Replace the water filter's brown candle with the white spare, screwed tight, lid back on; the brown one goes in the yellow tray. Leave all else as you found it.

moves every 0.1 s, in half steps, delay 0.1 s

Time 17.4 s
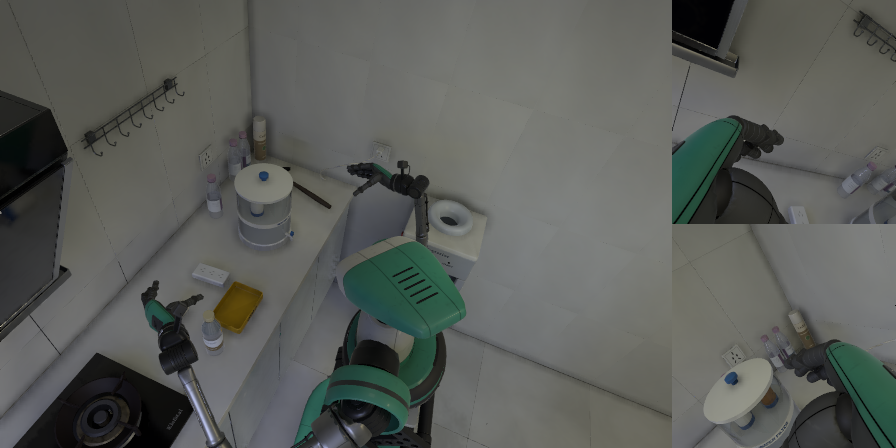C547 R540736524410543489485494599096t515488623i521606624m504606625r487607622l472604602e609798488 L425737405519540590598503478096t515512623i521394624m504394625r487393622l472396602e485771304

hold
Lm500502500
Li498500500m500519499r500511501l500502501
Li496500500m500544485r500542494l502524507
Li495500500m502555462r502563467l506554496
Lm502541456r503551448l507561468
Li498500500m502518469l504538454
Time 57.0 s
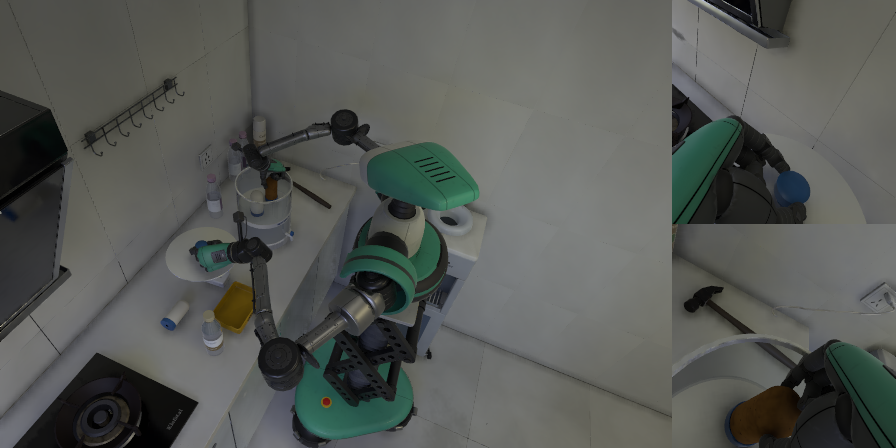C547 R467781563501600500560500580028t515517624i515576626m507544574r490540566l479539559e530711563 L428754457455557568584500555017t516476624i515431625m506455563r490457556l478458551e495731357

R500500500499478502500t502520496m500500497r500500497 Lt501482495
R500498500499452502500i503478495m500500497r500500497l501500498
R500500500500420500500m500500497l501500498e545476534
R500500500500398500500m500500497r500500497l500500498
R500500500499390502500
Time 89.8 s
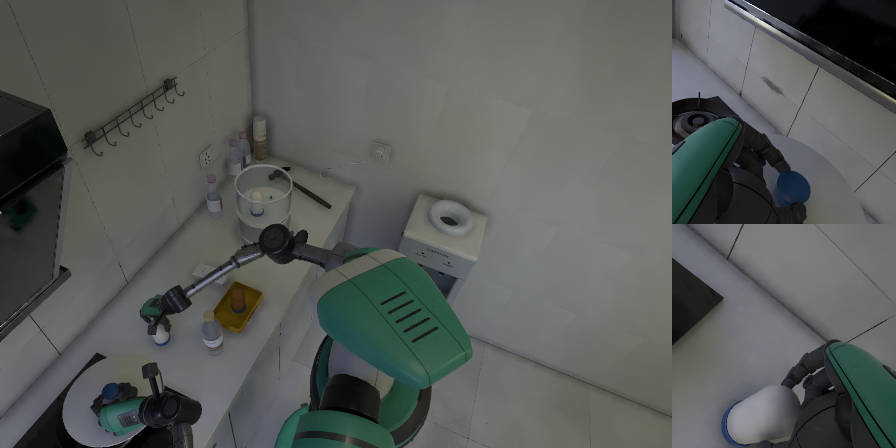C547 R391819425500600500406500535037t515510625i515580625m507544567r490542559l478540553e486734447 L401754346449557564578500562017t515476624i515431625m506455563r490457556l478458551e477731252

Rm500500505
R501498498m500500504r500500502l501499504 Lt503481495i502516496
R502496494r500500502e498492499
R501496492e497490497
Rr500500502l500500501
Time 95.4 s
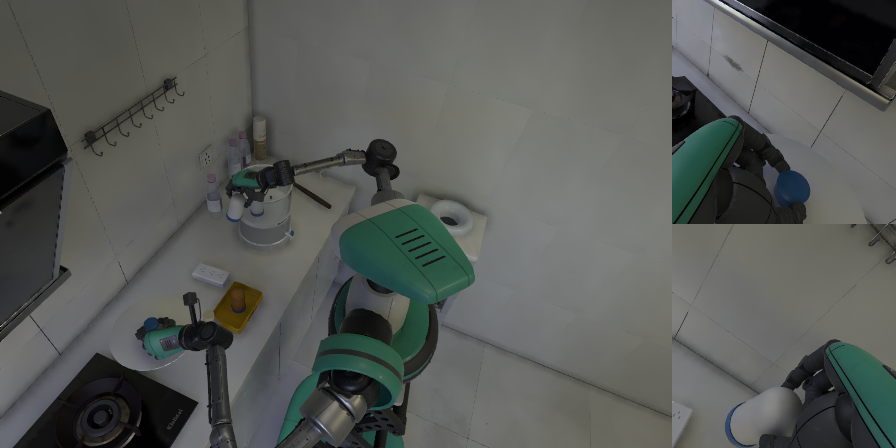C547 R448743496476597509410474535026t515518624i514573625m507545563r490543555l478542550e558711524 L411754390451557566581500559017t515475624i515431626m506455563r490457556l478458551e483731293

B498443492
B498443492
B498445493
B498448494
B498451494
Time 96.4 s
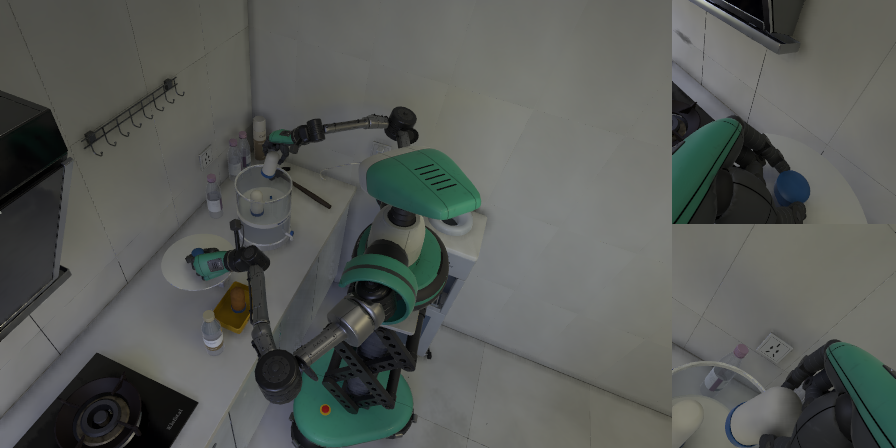C547 R469743554476597510412474540026t515518624i514573625m507545563r490543555l478542550e580711576 L427754449455557568583501555017t515475624i515431626m506455563r490457556l478458551e494731349

B500482498
B500489499
hold
hold
hold
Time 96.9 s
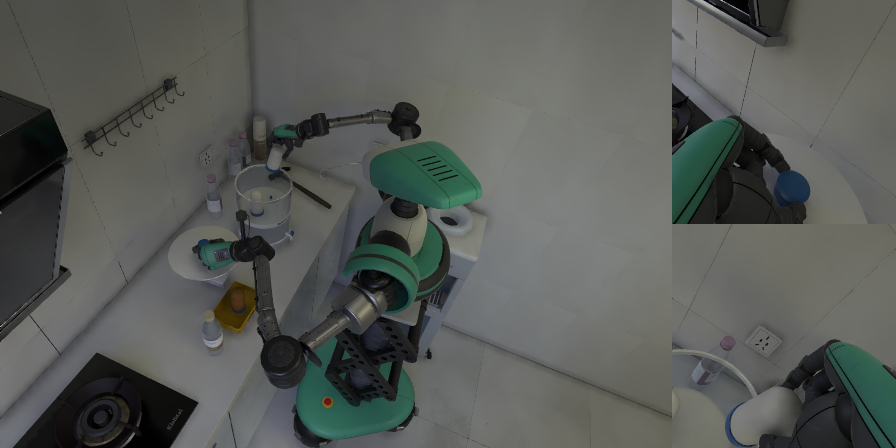C547 R472743563476597510412474540026t515518624i514573625m507545563r490543555l478542550e583711584 L430754458455557568584500555017t515475624i515431626m506455563r490457556l478458551e496731357

R499498496503488499500
R500502500505474498500
R501506504508462496500
R499506502508454495500
R497506497509448493500
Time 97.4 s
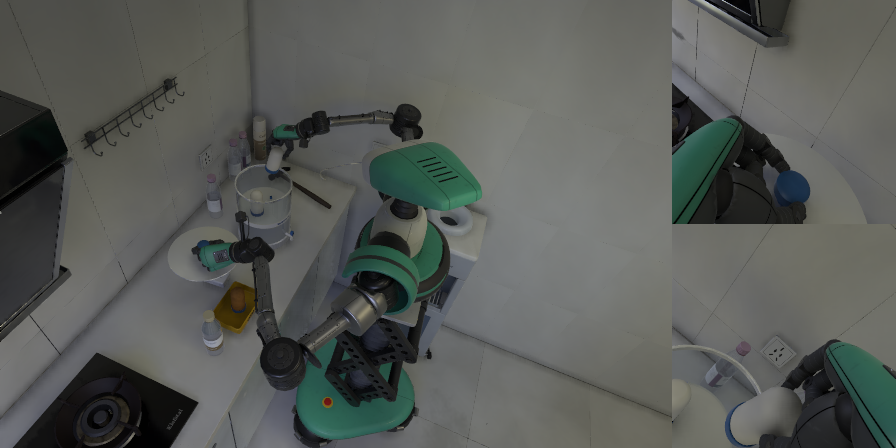C547 R472744562477597510405475520026t515518624i514573625m507545563r490543555l478542550e586713584 L429754458455557569584500555017t515475624i515431626m506455563r490457556l478458551e496731357

R495506496510446491500
R497506497511444493500
R497506497511442493500
R498506499511444493500
R498506499511444493500
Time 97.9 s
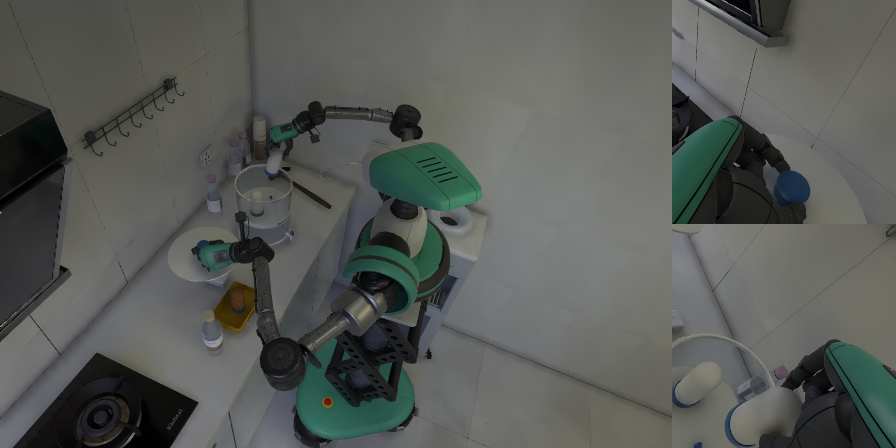C547 R471746561480598508407483468026t515518624i514573625m507545563r490543555l478542550e586713584 L429754457455557569584500555017t515475624i515431626m506455563r490457556l478458551e496731357

R499508497509444493500
R497508497509442493500e463490497
R497510497509442493500e459488496
R496508499508444495500e455490494
R498510499508444495500e450492492
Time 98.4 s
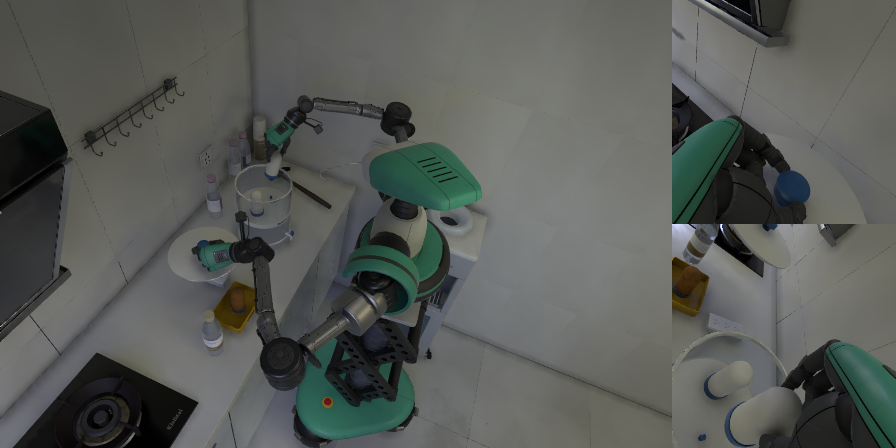C547 R470749560483598507434494425026t515518624i514573625m507545563r490543555l478542550e577711583 L429754457455557569584500555017t515475624i515431626m506455563r490457556l478458551e496731357

R497510501508444495500
R497512501508444495500
R498512499508444495500
R498514499508444495500
R497514501507444494500
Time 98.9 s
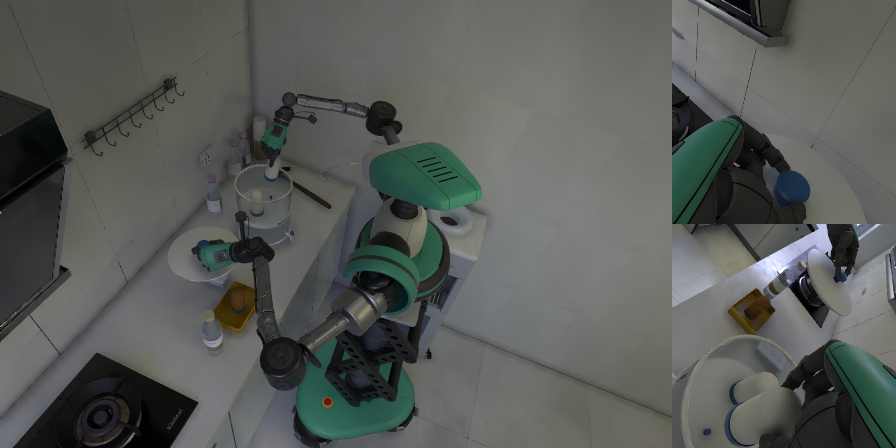C547 R470752561484599505481502402026t515518624i514573625m507545563r490543555l478542550e563710580 L429754458455557568584500555017t515475624i515431626m506455563r490457556l478458551e496731357

R497512501507444494500e438492473
R497514501509444493500
R497514501508444495500
R497516501507444494500
R497518501505444491500
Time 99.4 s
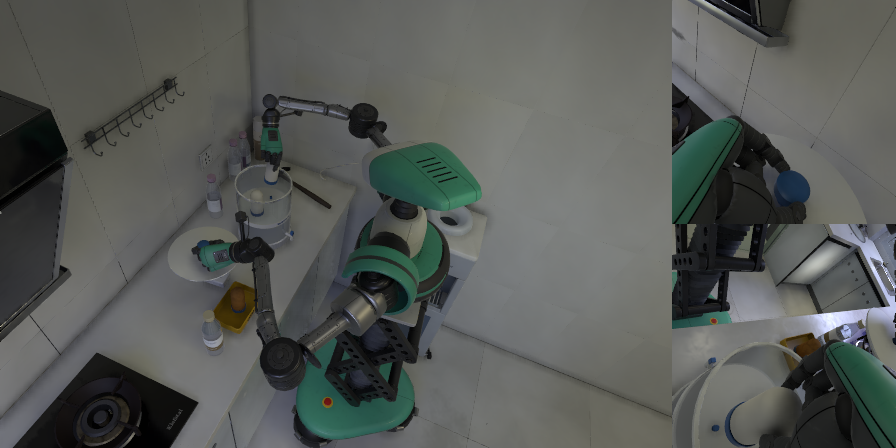C547 R469757561487599504533508406026t515518624i514573625m507545563r490543555l478542550e547710573 L429754458455557569584500555017t515475624i515431626m506455563r490457556l478458551e496731357

R496526501505444491500
R495538502503446491500e444510454
R494550504502448490500e444516450
R492554504500456489500
R492556504500466489500e449526443
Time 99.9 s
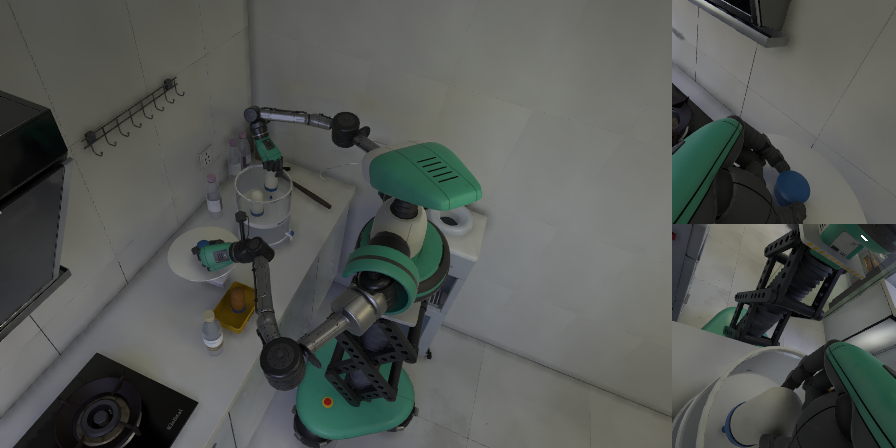C547 R468767562495600502574505433026t515518624i514573625m507545563r490543555l478542550e531713562 L429754457455557569584500555017t515475624i515431626m506455563r490457556l478458551e496731357

R495550502499474491500e455516443
R495536502499480496500e463508450
R497514503501488498500e478504466
R499502502500496500500e492502486
hold
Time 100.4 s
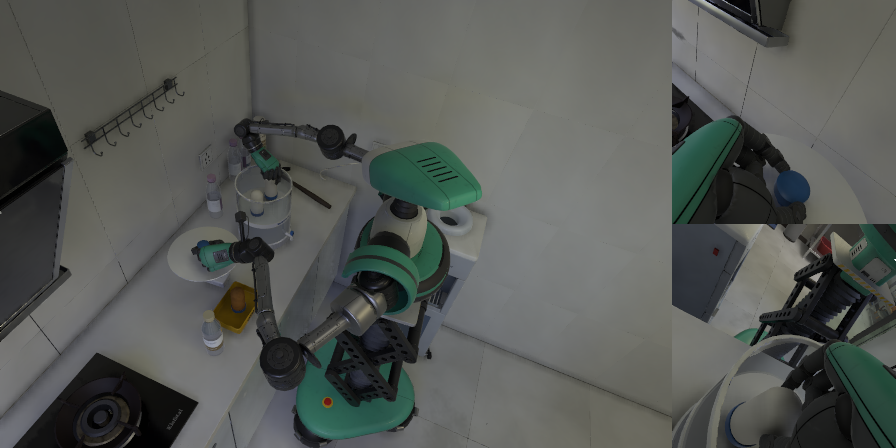C547 R466776562501600500586500449026t515518624i514573625m507545563r490543555l478542550e521718549 L429754457455557569584500555017t515475624i515431626m506455563r490457556l478458551e496731357

hold
hold
hold
R501500503
R501502504
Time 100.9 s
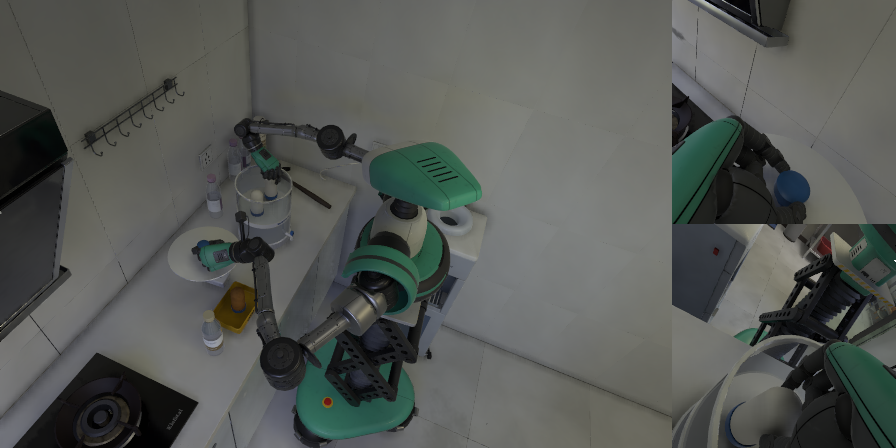C547 R466776562500600500586500448026t515518624i514573625m507545563r490543555l478542550e520718548 L429754458455557569584500555017t515475624i515431626m506455563r490457556l478458551e496731357

R501508504
R502514501
R500514500
R500512500
R501508498
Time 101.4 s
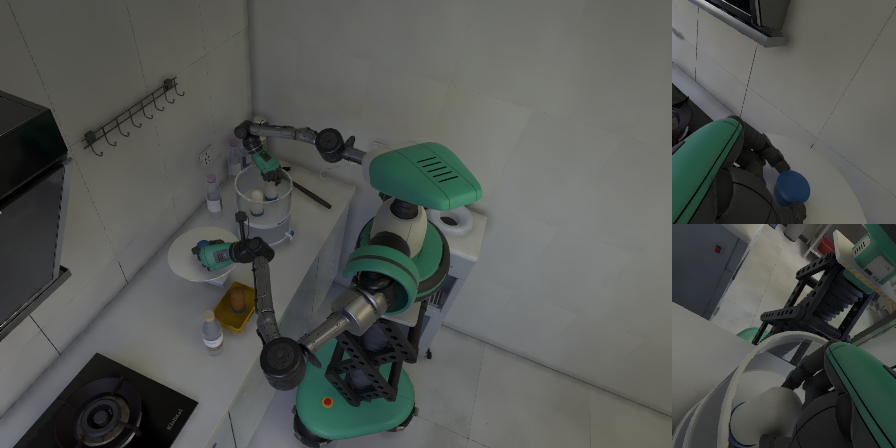C547 R466780563500600500586500448026t515518624i514573625m507545563r490543555l478542550e520720547 L429754458455557569584500555017t515475624i515431626m506455563r490457556l478458551e496731357

R502506501
hold
hold
hold
R500502500500516500500t503536488i506461485
R502502501500538500500t502532490i505465488
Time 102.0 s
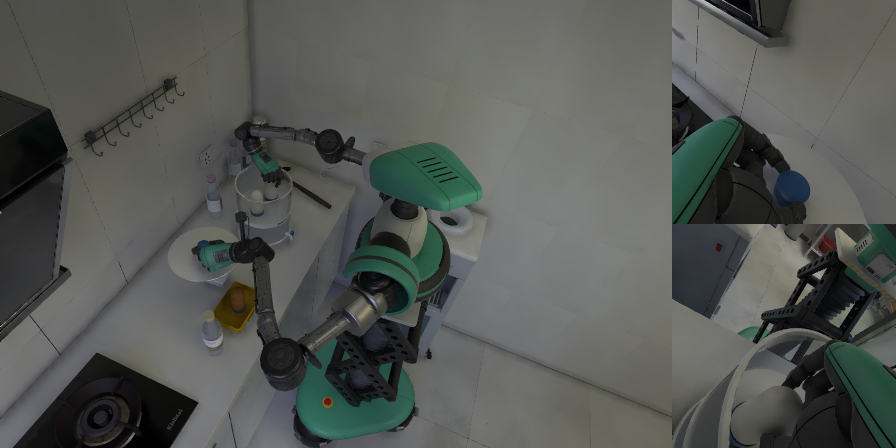C547 R466780563500600500586500448025t515519624i514574625m507545563r490543555l478542550e519721547 L429754457455557569584500555017t515475624i515431626m506455563r490457556l478458551e496731357

R502502501500568500500t502528492i504468490
R502502501500596500500t503526494i504471492
R500502500500610500500t503524494i505473493
R500502500498612499500i504474493
R501502503497612501500t503523495i504475494e611496587
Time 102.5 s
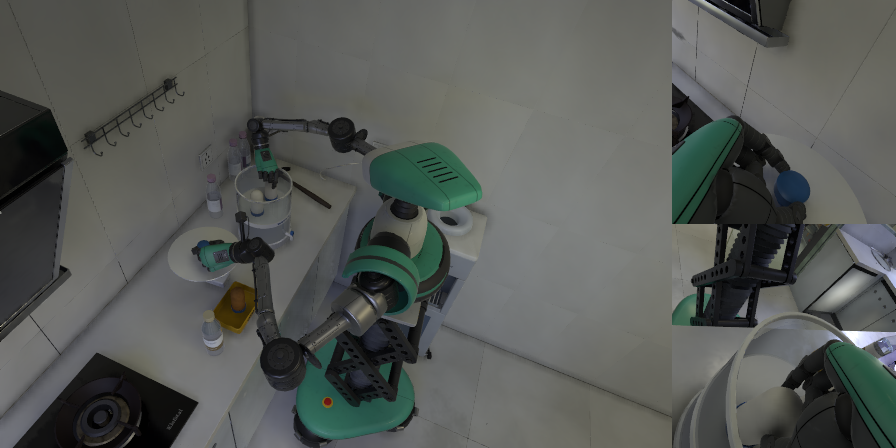C547 R466781563500600502535501406026t514518624i515574625m507545563r490543555l478542550e532717563 L429754457455557569584500555017t515475624i515431626m506455563r490457556l478458551e496731357

R502502501499612502500t503522496i503476494
R502500501501614503500t503521496
R502502501499612502500i502477494e602480542 Le500502500
R502502501499600502500
R504502499500590500500t504521496
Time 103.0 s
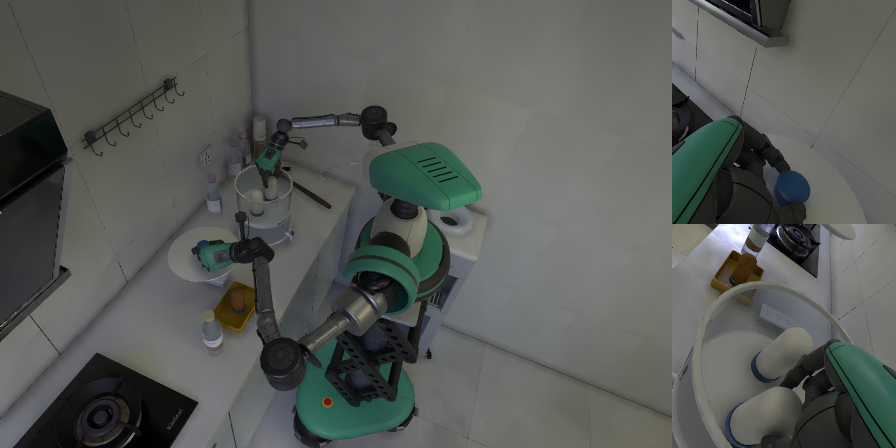C547 R466780563501600501438501422027t513517624i516573626m507545563r490543555l478542550e560714580 L429754457455557569584500555017t515475624i515431626m506455563r490457556l478458551e496731357

R503502499500584500500i502478495e542472507
R503502499500576500500t505521496
R505502498500570500500e516488502
R505504498500572500500e509508503
R503504497500576500500
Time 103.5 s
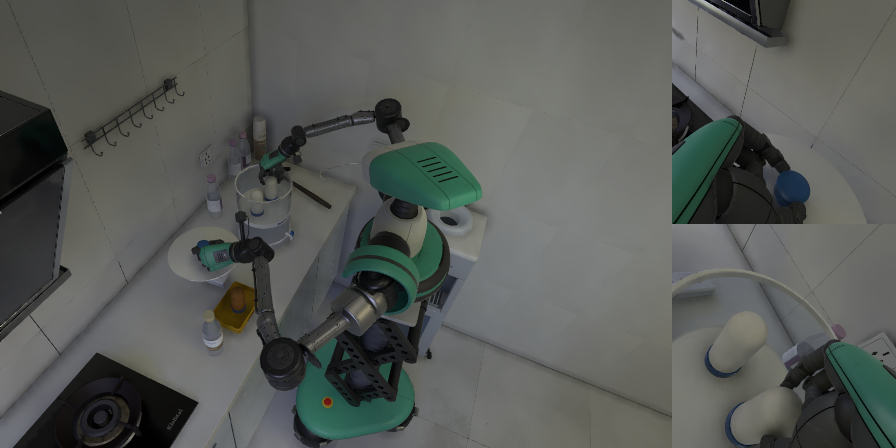C547 R466780563501600501403501478026t514518624i516574626m507545563r490543555l478542550e570708582 L429754458455557569584500555017t515475624i515431626m506455563r490457556l478458551e496731357

R503502499502582501500
R503502499503588499500 Lt501483495i502518495
R501502496501600498500
R501502496500610500500e417484470
R501502498502612501500
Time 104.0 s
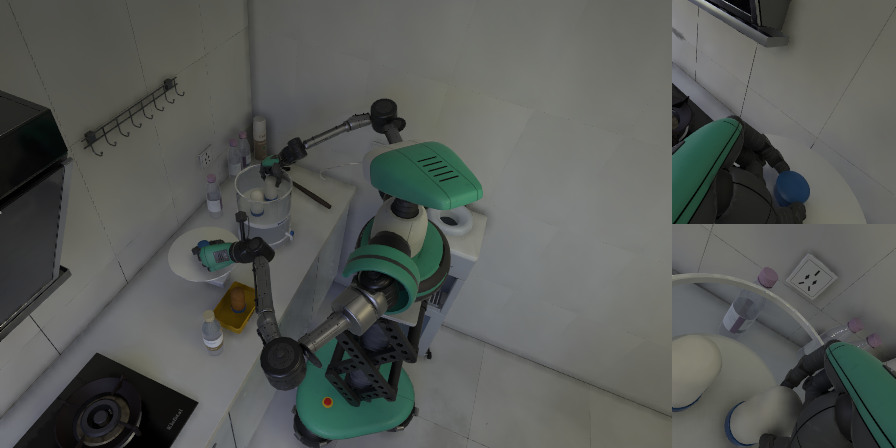C547 R466780563500600500419501558026t515518624i516574626m507545563r490543555l478542550e563708580 L429754458455557569584500555017t515475624i514431626m506455563r490457556l478458551e497731357

R501502498503612499500
R501500498501612498500e405498446
R499500497501612498500
R499500497501612498500
R499502497501598498500
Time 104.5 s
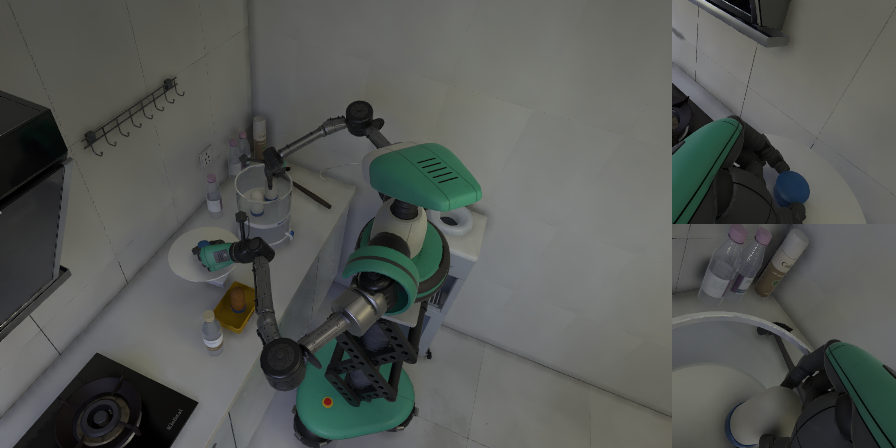C547 R467780563499600500498500600026t515518624i516574626m507545563r490543555l478542550e541707569 L430754457455557569584500555017t515476624i514431626m506455563r490457556l478458551e496731357

R499502497501572498500
R501502498501542498500t505520496e473508475
R500502500500518500500
R498502499500506500500
hold
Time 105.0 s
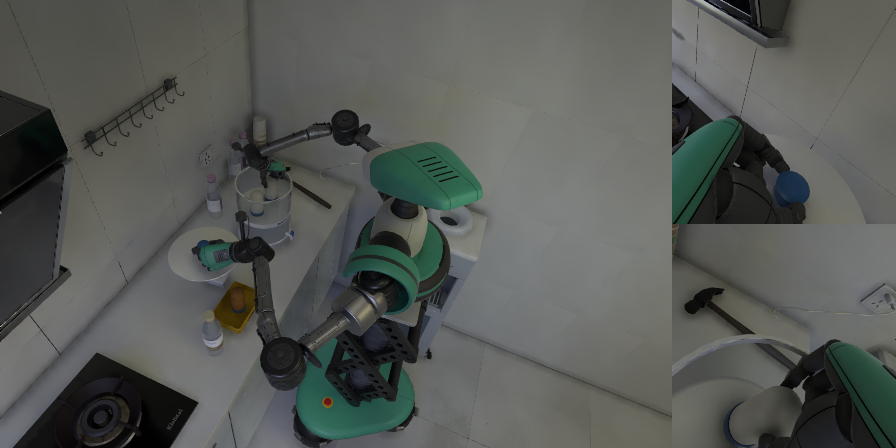C547 R467781563500600500560500580026t516518624i515574626m507545563r490543555l478542550e531710561 L429754457455557569584501555017t515476624i514431625m506455563r490457556l478458550e497730357

R498502499
R498504499t502511498i501487497
Rt500501500i500499500
Rt500499500i500501500
Rt500498500i500501500
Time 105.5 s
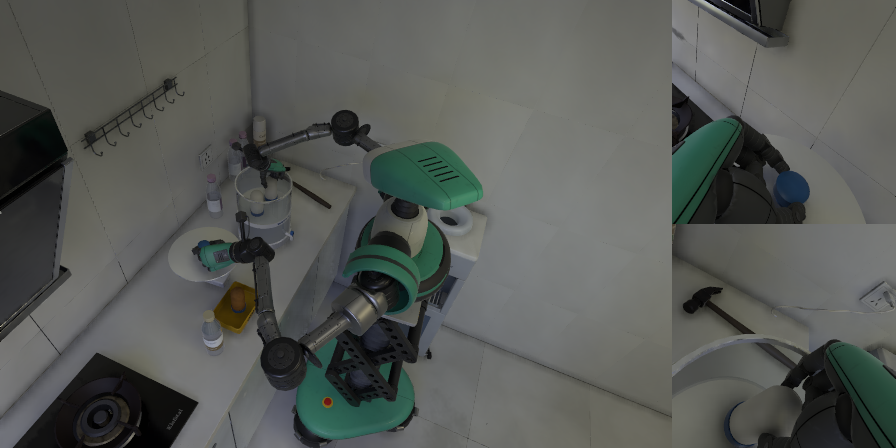C547 R467781563500600500561500580027t516518624i515575626m507545563r490543555l478542550e531711561 L430754457455557569584500555017t515476624i514431626m506455563r490457556l478458551e497731357

Rt500498500i500501500
Rt500497500i500501500
Rt500493500i501507500m500499504r500499502l500499501
Rt499494500i500508499m500498507r500498506l501498505
Rt499496500i500505499m500498508r500498504l500499504
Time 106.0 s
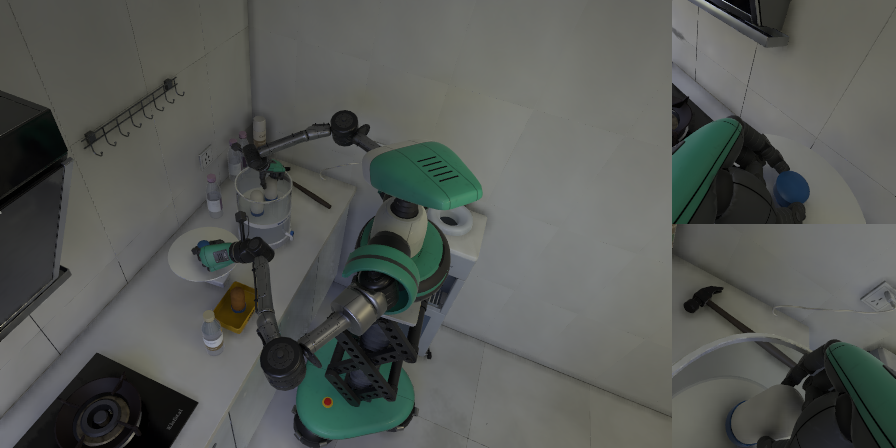C547 R466781563500600500561500580033t516514624i515579626m507545564r490543556l478541551e530711561 L429754457455557569584500555017t515476624i514431626m506455563r490457556l478458551e497731357

Rt499499500m500500506r500497504l500500505
R502488501500492500500i500499500m499501504r500498504l500499504
R502466501500476500500l501499504
R499458502500452500500m500500502
R500476500500420500500r500500502
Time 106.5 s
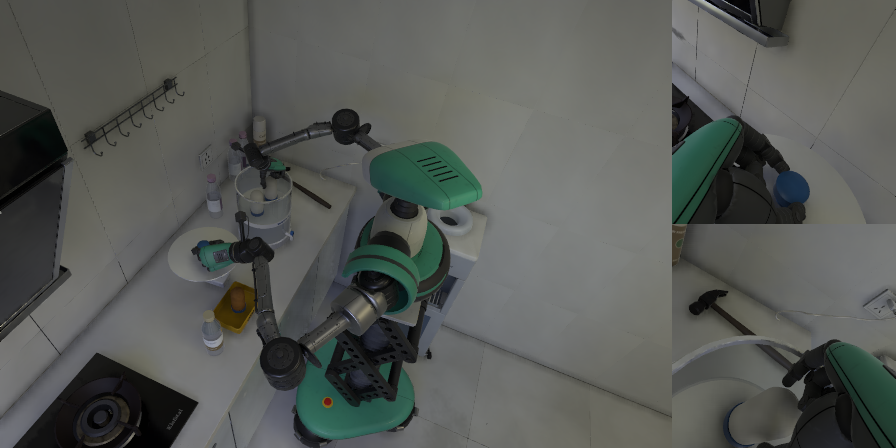C547 R466778563500600500554500584039t515510624i515584625m506544573r490539563l478539558e532709562 L429754458455557569584500555017t515476624i514431625m506455563r490457556l478458551e497731357

R502494501500398500500e566476547
R502500501499392502500l500500501
R501500498498390499500r500501501
R501498498498390499500e591504548
R500498500499390502500
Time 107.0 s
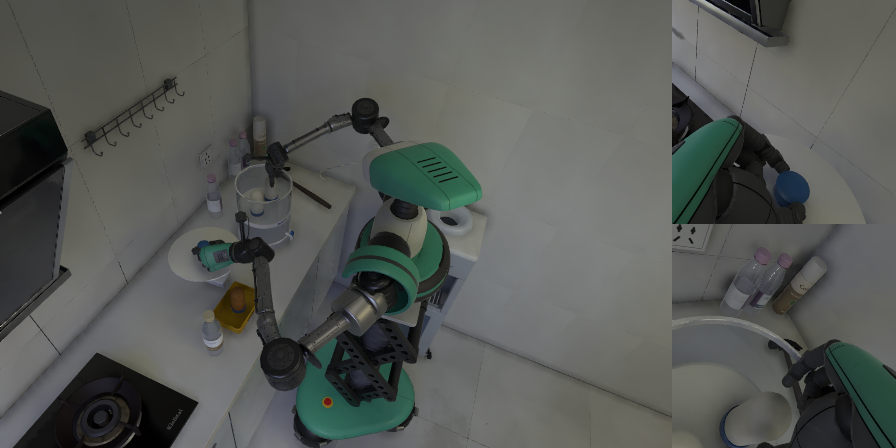C547 R466775563501600500468500595039t515510624i515584625m506544574r490539565l478539560e550705574 L429754457455557569584500555017t515476624i514431626m506455563r490457556l478458551e496731357

R500498500499390502500e588518534
R502500501497394501500
R502500501497404501500
R501500503498412499500
R499500504498418499500e516508504
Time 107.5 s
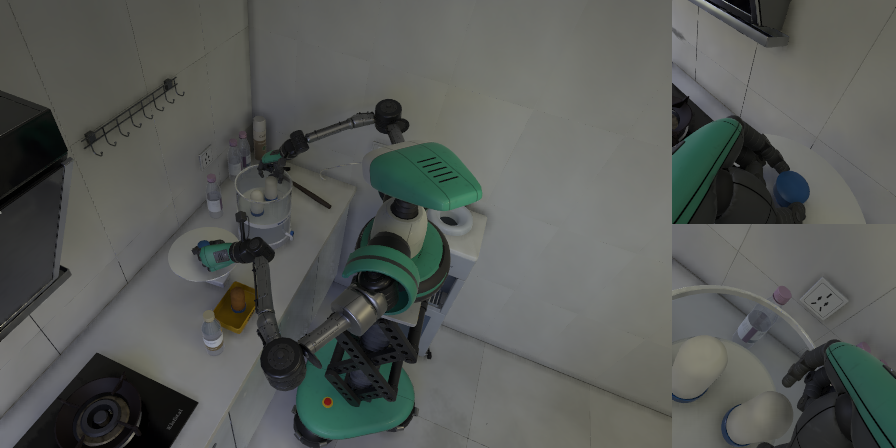C547 R467775563501600500406501534039t515510624i515584625m506544574r490540566l478539560e570709582 L430754457455557569584500555017t515476624i514431626m506455563r490457556l478458551e496731357

R497498503497422501500
R497498503499424502500e490526503
R499498502499418502500
R501500503498412499500e460540492
R500498500498404499500
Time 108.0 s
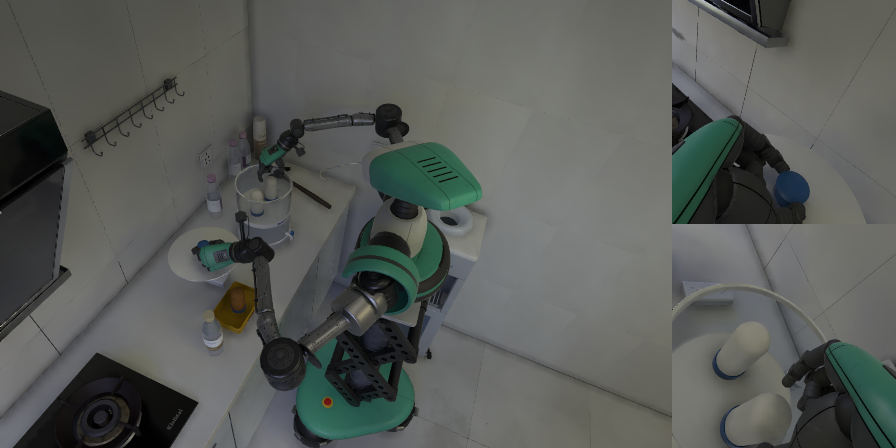C547 R466775563501600501411501454039t515510624i515584625m506544574r490540566l478539560e569714582 L429754457455557569584500555017t515476624i514431626m506455563r490457556l478458551e496731357

R500502500498394499500
R498498499499390502500
R501498498499388502500e393504448
R501498498500388500500
R500498500503388499500
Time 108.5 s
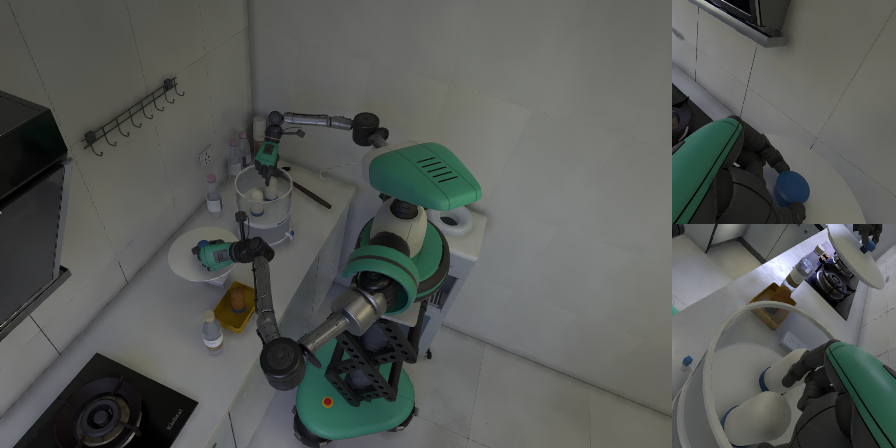C547 R466775563500600500487500401039t515510624i515584625m506544574r490540566l478539560e548720575 L429754458455557568584500555017t515476624i514431626m506455563r490457556l478458551e496731357

R500500500503402499500e403498416
R500496500503428499500
R501496503503446499500
R502500501503452499500e462496452
R502502501503454499500e466484453
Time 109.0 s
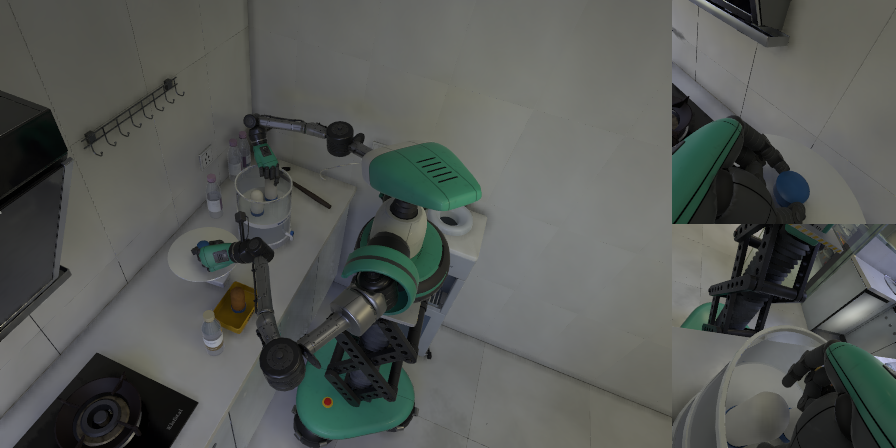C547 R466775563499600499561499420039t515510624i515584625m506544574r490540566l478539560e526721557 L429754457455557569584500555017t515476624i514431626m506455563r490457556l478458551e496731357

R499512502503456499500
R499530502502460501500
R500532500500472500500
hold
hold
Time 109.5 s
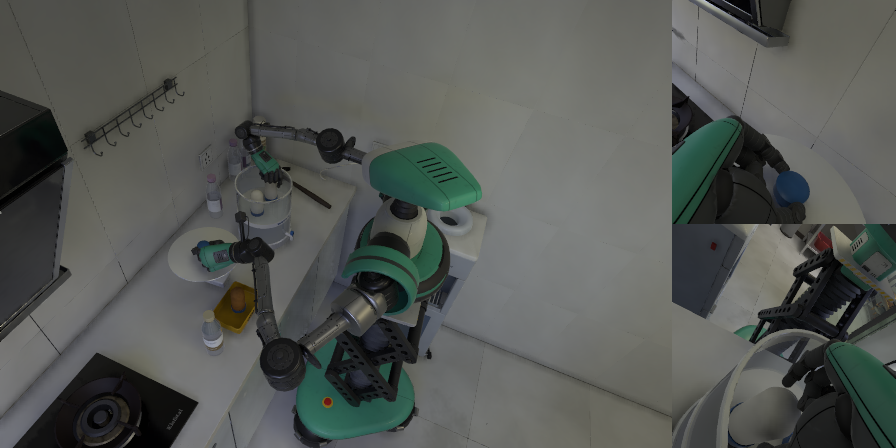C547 R466780563500600500585500448039t515510624i515584625m506544574r490540566l478539560e520722547 L429754457455557569584500555017t515476624i514431626m506455563r490457556l478458551e496731357

hold
hold
hold
Rt500503500i500496500
Rt500504500i500494500
Rt500504500
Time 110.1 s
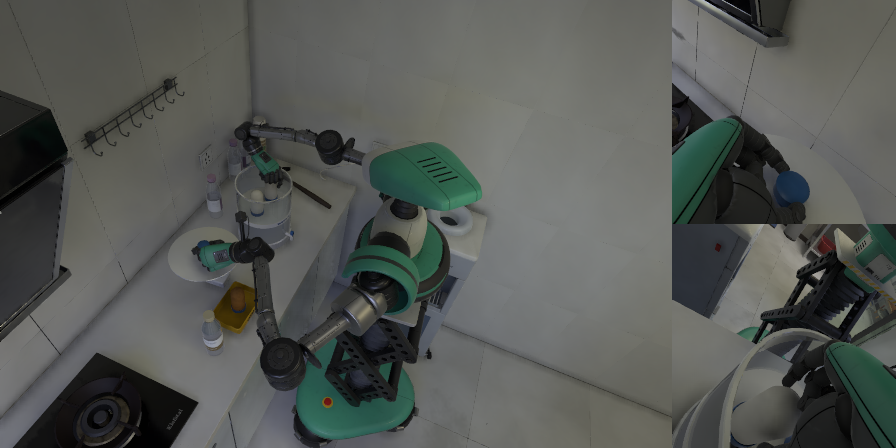C547 R466780563500600500586500448038t515510624i515583625m506544574r490540566l478539560e519722547 L429754457455557569584500555017t515476624i514431626m506455563r490457556l478458551e496731357

Rt500504500i500495500
Rt500504500i500495500
Rt500504500i500499500
Rt500504500i500501500
R500500500t500501500i500498500
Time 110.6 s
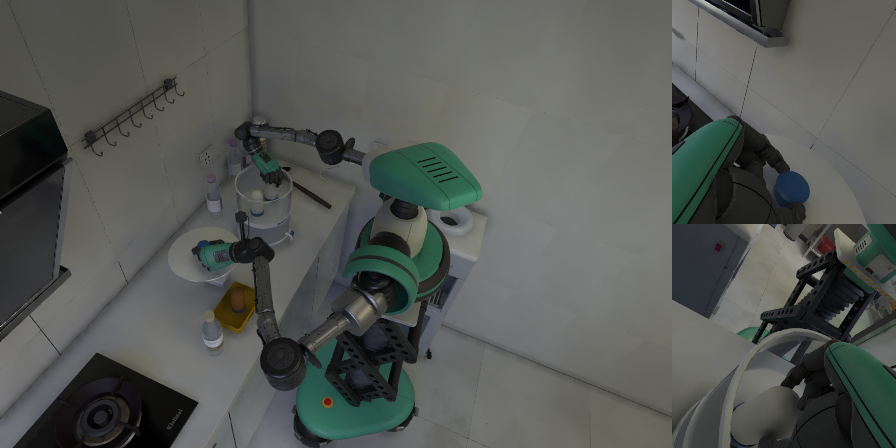C547 R466780563500600500586500448029t515517624i515578625m506544574r490540566l478539560e520722547 L429754457455557569584500555017t515476624i514431626m506455563r490457556l478458551e496731357

Rt501508499i501489499m500500498r500500499l501500498
Rt501515497i502481497m500500497r500500497
R500500500500504500500t501519496i502479495m500500497l501500497
R500500500502518501500m500500497r500500497
R500502500502542501500t501520496i502479495m500500497r500500497l501500497
R499502502500574500500m500500497r500500497
R499502502500598500500m500500497r500500497l500500498e565478584
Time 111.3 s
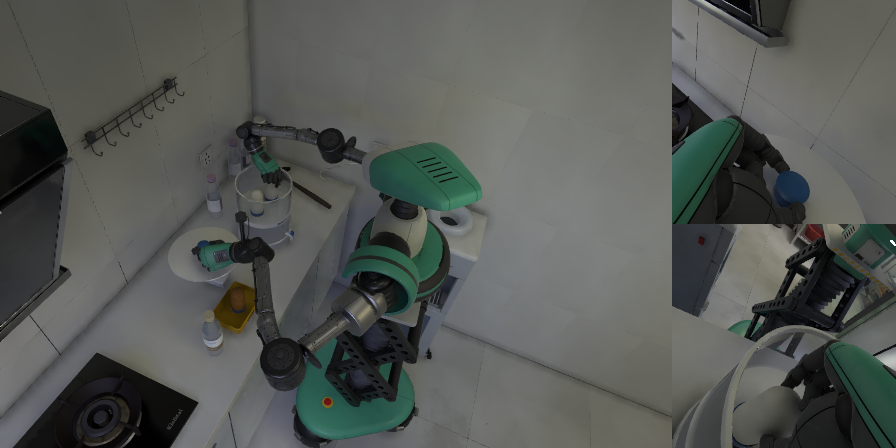C547 R466781563500600501580500440026t515518624i515575625m506544570r490540562l479539557e521721550 L429754457455557569584500555017t515476624i514431626m506455563r490457556l478458551e496731357

R502502501500610500500m500500497r500500497l500500498
R502502501499612502500
R499500502499612502500t503521496m500500497r500501498l500501498
R500500500499612502500
R500500500499612502500
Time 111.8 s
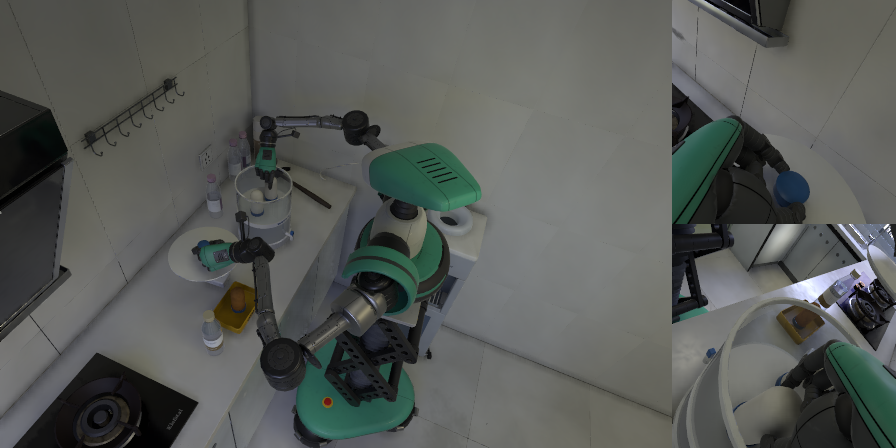C547 R466781563501600501491501400026t514518624i515575625m507544566r490540558l479540553e544716573 L429754458455557569584500555017t515476624i514431626m506455563r490457556l478458551e496731357

R500500500499608502500m500501498r499501499l500501499e597478538 Le502500501
R500502500501598503500
R500502500502588501500
R501502498500580500500r500501499l500501499e535470504
R501502498500574500500
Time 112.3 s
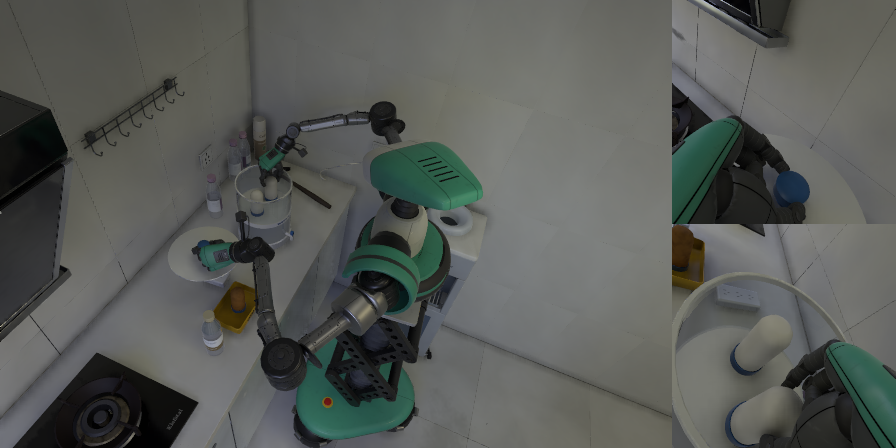C547 R466781563501600501414501449027t515518624i515575625m507545563r490541557l478541552e566710581 L430754457455557569584500555017t515476624i514431626m506455563r490457556l478458551e497731357

R501502498500570500500e515488501
R503502499500570500500e509508503
R502502501500576500500e497520503
R500502500501580498500 Lt500483496i503518495
R501500503501590498500
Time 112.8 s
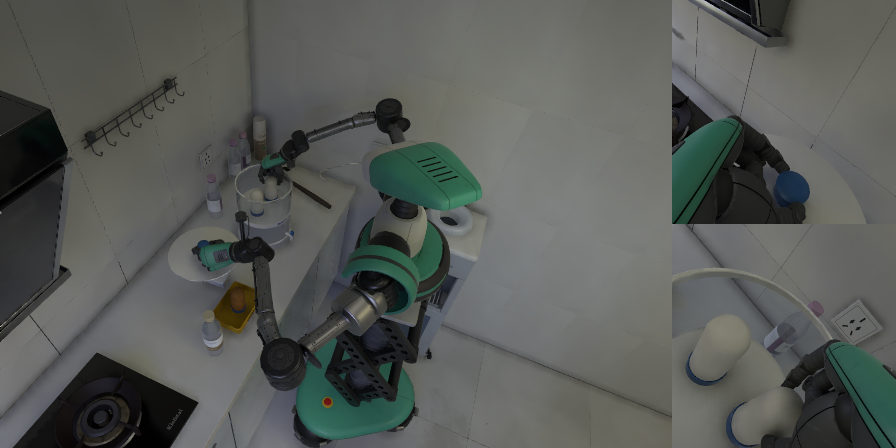C547 R466781563500600500401500513026t513518624i515575625m507545563r490542556l478542551e570709582 L429754458455557569584500555017t515476624i514431626m506455563r490457556l478458551e497731357

R502500501503602499500
R500500500503610499500e419484470
R500500500503612499500
R502500501503614499500e405492452 Lt503482496
R502500501501614496500
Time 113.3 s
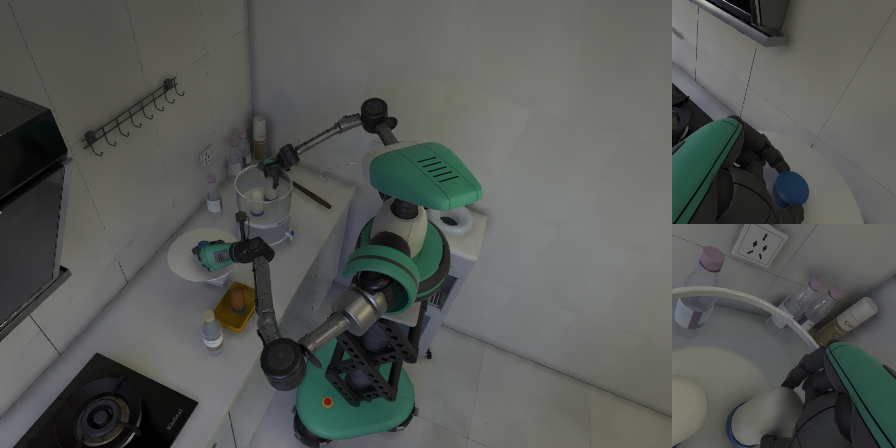C547 R466781563499600499450500587026t514518624i515575625m507545563r490542556l478542551e554707577 L430754458455557569584500555017t513476624i515431625m506455563r490457556l478458551e497732357

R500500500501612496500
R500500500501612496500e424520445
R503500499501596498500
R503500499501570498500
R501502498499540497500
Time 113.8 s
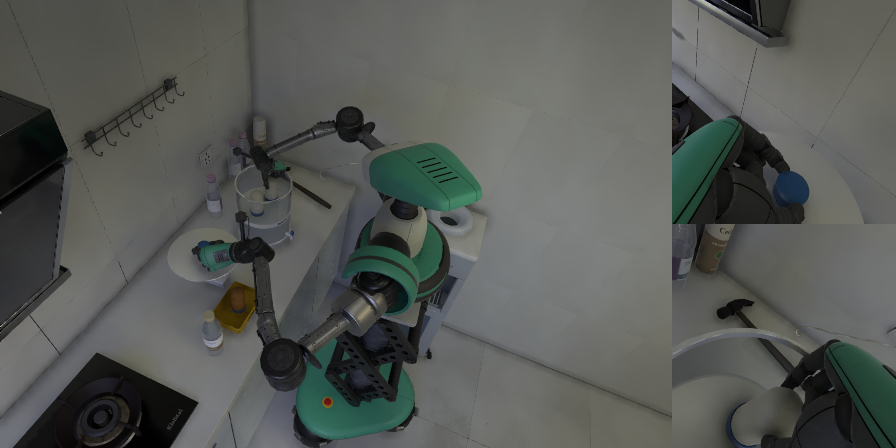C547 R466781563499600500538500592026t513518624i515575625m507545563r490542556l478542551e534710564 L429754457455557569584500555017t513476624i515431625m506455563r490457556l478458551e497732357

R501502498499516497500
hold
Rt505521496r500501500 Lt504483495
hold
Rt502511499i501490499
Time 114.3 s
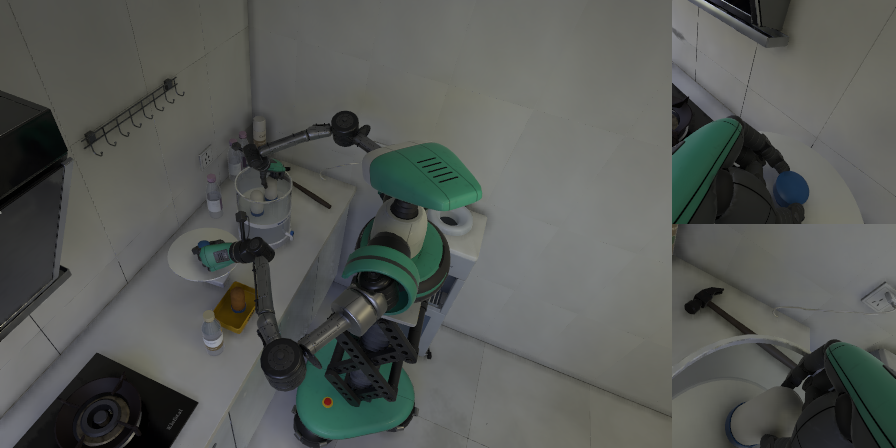C547 R466781563500600500560500580026t514518624i515575625m507545563r490542556l478542551e531712561 L430754457455557569584500555017t513476624i515431625m506455563r490457556l478458551e497732357

Rt499500500i500499500r500499500
Rt499499500i500501500
Rt499498500i500501500
Rt500498500i500501500
R502500501t500497500i500502500
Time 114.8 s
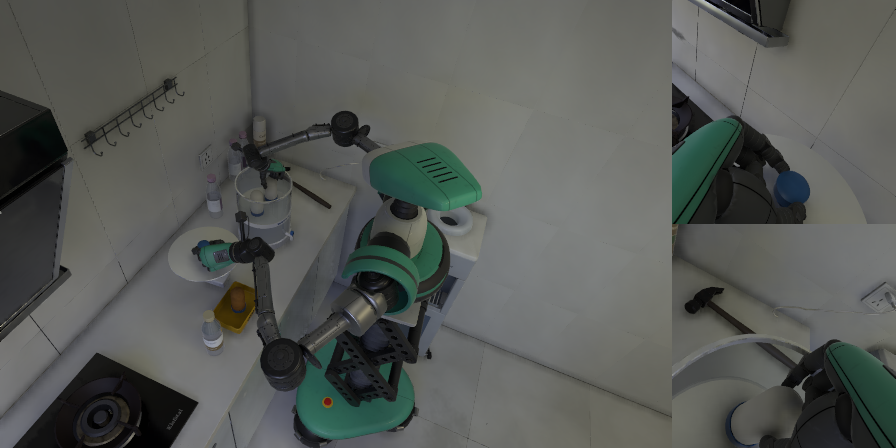C547 R466781563500600500560500580029t514516625i515577625m507545563r490542556l478542551e531712561 L429754457455557569584500555017t515476624i515431625m506455563r490457556l478458551e497732357

Rt500494500i500507500m500499504r500500503l500499503
Rt501495500m500498507r500499503
Ri501504500m500498508r500499507l501498506
Rm500500506l500499503
R500486500500492500500i500499500m500501505l500500503
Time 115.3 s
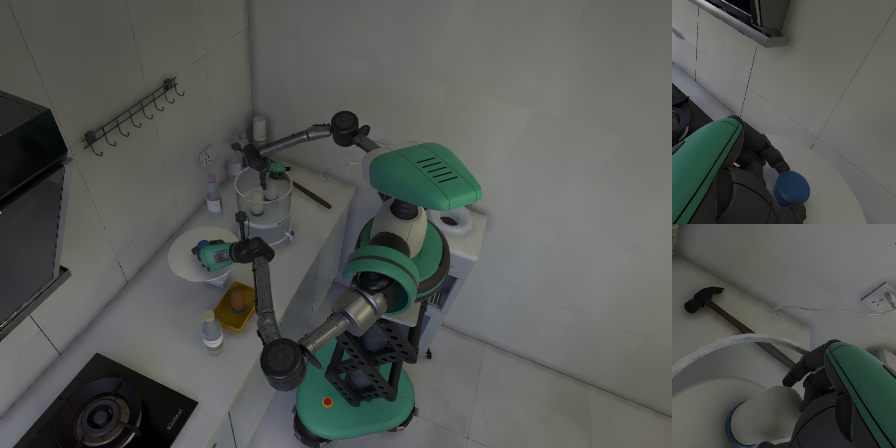C547 R466781563500600500560500580038t515511625i515584625m507543569r490541560l478540554e531712561 L429754457455557569584500555017t515476624i515431625m506455563r490457556l478458551e497732357

R500466500500476500500r500500502l500500502
R501462498500450500500r500500502e530464522
R501478498500418500500r500500502e551462536
R502494501500396500500l501500501e568476548 Le500496500
R502502501500390500500
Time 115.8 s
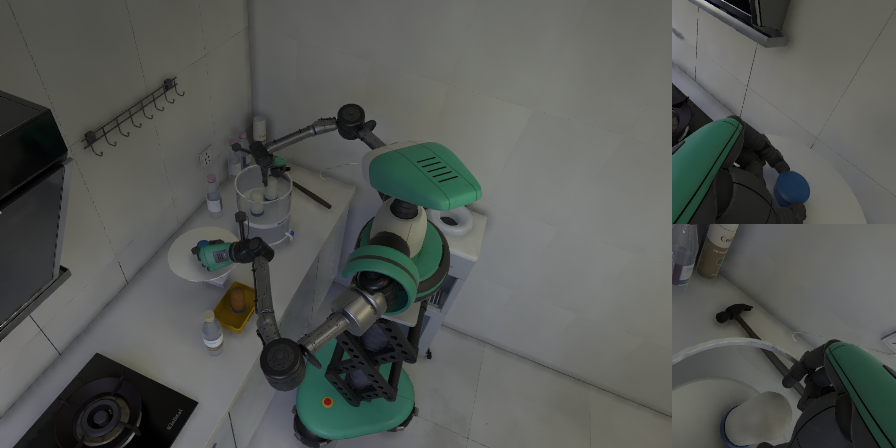C547 R466775563500600500527500596038t515510625i515583625m507544574r490540565l478540558e537706566 L429754457455557569584500555017t515476624i515431625m506455563r490457556l478458551e497732357

R500496500497390501500e586492551
R503502499498390499500l500499501
R501500498499390502500
R500500500499390502500
R501498503497396501500e573516522
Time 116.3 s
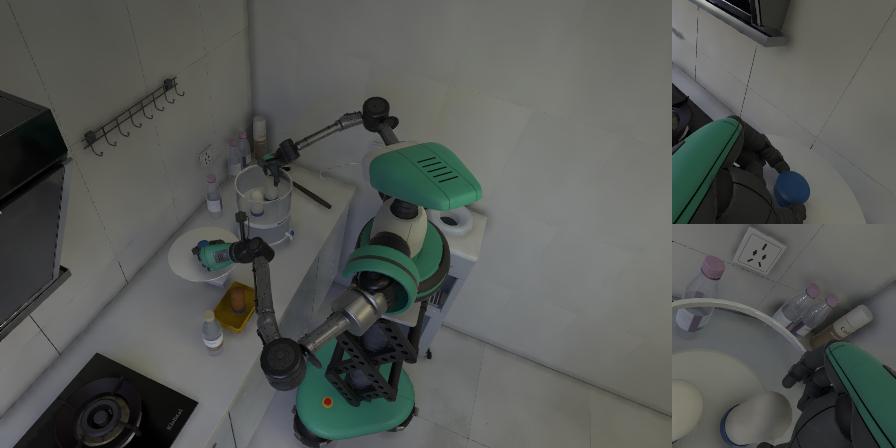C547 R466775563501600500432500573038t515510625i515583625m507544574r490540566l479539559e560706579 L429754457455557569584500555017t515476624i515431625m506455563r490457556l478458551e497731357

R501500503498406499500 Lt501483496e500498500
R499500502498412499500
R497496501497418501500
R499500502497422501500e507526505
R499500504497424501500e492536504
